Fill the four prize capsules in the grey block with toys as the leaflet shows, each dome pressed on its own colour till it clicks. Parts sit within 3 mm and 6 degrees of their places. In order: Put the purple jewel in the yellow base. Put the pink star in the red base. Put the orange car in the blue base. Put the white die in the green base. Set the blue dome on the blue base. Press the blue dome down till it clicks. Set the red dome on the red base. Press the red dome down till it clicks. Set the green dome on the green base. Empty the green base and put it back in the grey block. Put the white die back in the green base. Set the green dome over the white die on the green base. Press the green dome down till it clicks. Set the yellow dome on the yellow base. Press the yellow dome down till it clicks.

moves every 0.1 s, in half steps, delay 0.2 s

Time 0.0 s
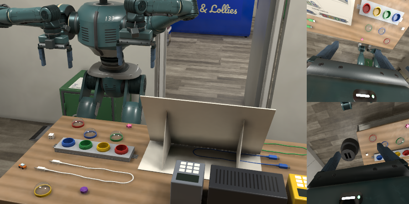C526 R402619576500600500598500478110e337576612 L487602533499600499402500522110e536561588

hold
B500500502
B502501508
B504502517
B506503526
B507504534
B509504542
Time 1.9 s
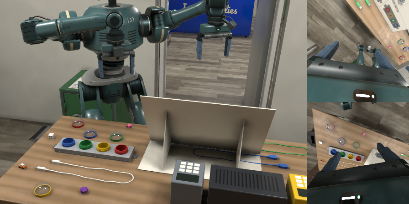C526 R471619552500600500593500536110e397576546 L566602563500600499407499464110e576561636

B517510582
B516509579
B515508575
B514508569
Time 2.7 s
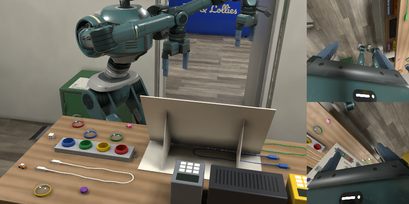C526 R528619563500600500568500573110e464576525 L608602614500600499432499427110e585561685

B508504537
B506503530
B504502521
B502501512
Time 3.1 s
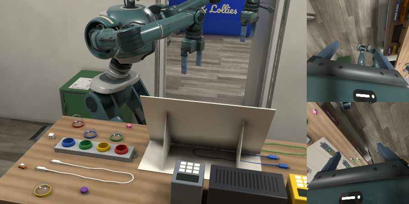C526 R543619571500600500557500582110e485576525 L615602633500600499443499418110e583561700

hold
hold
R485504486500504500460
R469506471500508500460
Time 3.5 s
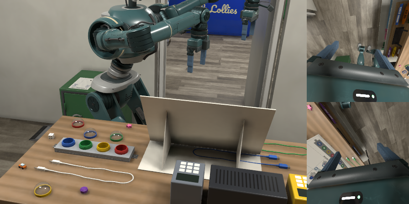C526 R548619574500600500554500584110e491576525 L617602639500600499446499416110e581561704

R447512446500520500460
R429516430500532500460
R416520417501544502460
R410520413501552502460
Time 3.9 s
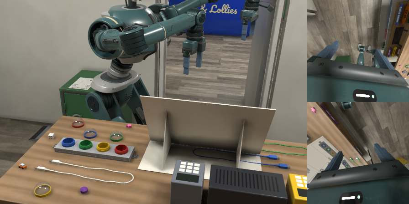C526 R542620568500600500560500580091e483578521 L617602639500600499446499416110e582561704

R410520411500560500463e371518477
R410520411498564501500
R410518413499566503500
R413518414501568502500
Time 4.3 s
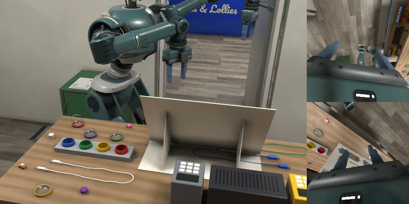C526 R523625549500600500585499553055e458582513 L617602639500600499446499416110e582561704

R414518418500570500500
R417518421498570501500
R420518422499570503500
R422518421499570503500
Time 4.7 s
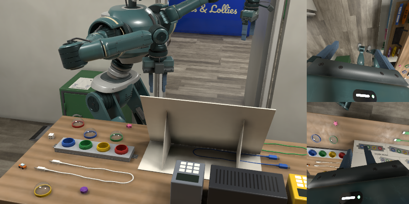C526 R505629531501600501600499505036e432588515 L617602639500600499446499416110e582561704

R422518421500570500500
R420518422500570500500
R420516422498570501500
R422518421499570503500
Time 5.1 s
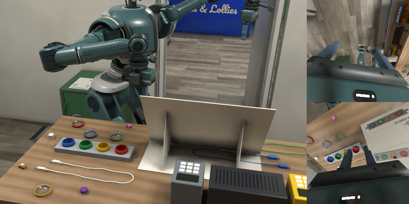C526 R488633515500600501589500455036e414593522 L617602639500600499446499416110e582561704

R420520418498570501500e463514528 Le500500500
R419522414498570501500e472514523
R426530409498568501500e484508514
R433540405499566503500e498500501
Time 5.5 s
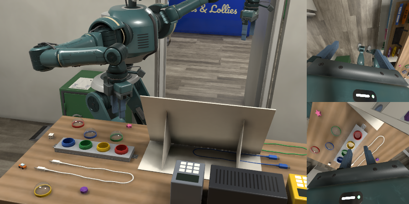C526 R471637497500600501555500416036e404595529 L617602639500600499446499416110e582561704

R443550397498562501500
R457556396498556501500
R468560397498550501500
R476562402498542501500
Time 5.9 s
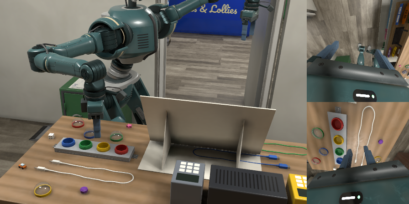C526 R456645477500600501509501400036e403596530 L617602639500600499446499416110e582561704

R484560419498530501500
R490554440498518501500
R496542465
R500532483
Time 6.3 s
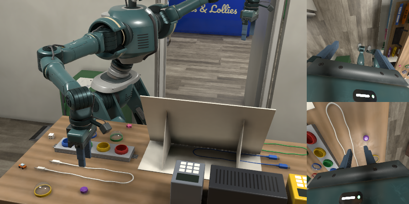C526 R450657457500600501477501403036e414595522 L617602639500600499446499416110e582561704

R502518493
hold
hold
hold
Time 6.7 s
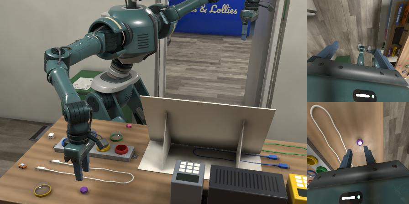C526 R449664452500600500474500404036e419595519 L617602639500600499446499416110e582561704

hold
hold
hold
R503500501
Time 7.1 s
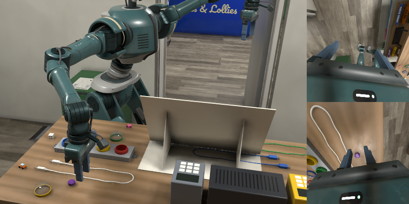C526 R450664452500600500474500403036e419595519 L617602639500600499446499416110e582561704

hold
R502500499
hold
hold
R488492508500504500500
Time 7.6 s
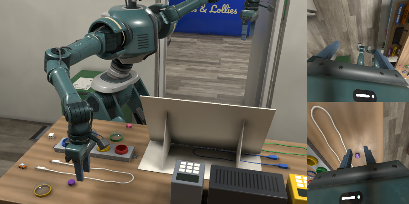C526 R450664452500600500474500403036e419595519 L617602639500600499446499416110e582561704

R474486516500506500500
R458490525500510500500
R449500530500510500500
R458508525500506500500
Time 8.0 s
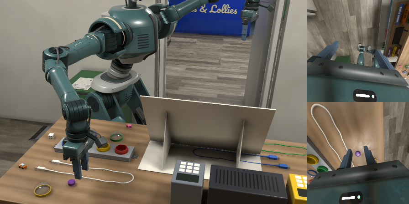C526 R447663454500600500472500404036e416595521 L617602639500600499446499416110e582561704

R476512515
R491510505
hold
hold
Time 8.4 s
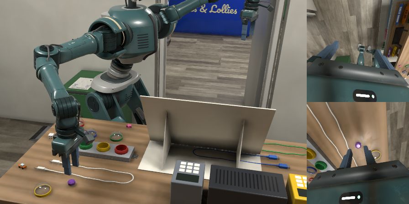C526 R439664458500600500467500406036e408595526 L617602639500600499446499416110e582561704

R500500500
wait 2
R496520501
R494538502500498500500
R494550502500496500500
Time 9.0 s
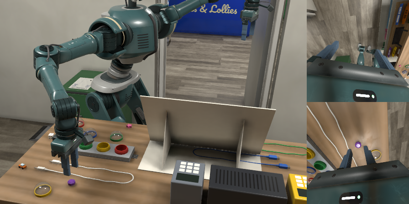C526 R439665459500600500467500406036e408595526 L617602639500600499446499416110e582561704

R494552502500494500500
R496542501
R498528501
R500514500
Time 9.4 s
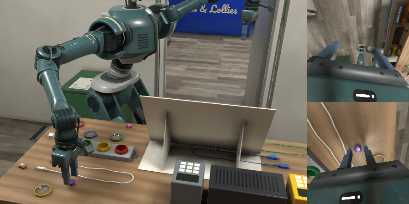C526 R438675459500600500470500405036e410595525 L617602639500600499446499416110e582561704

hold
hold
R500500500500500500497
R500500500500500500496
hold
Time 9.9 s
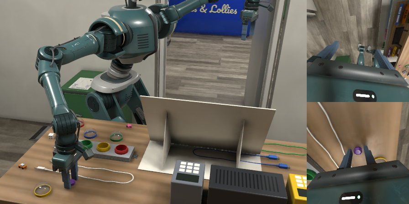C526 R438678459500600500470500405036e411596524 L617602639500600499446499416110e582561704

R500500500500500500497
hold
R500500500500500500497
hold
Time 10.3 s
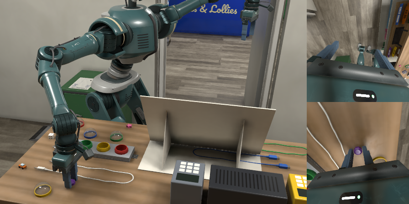C526 R438678459500600500470500405029e411596524 L617602639500600499446499416110e582561704

R500500500500500500497
hold
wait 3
R501478504
R504456511500504500500
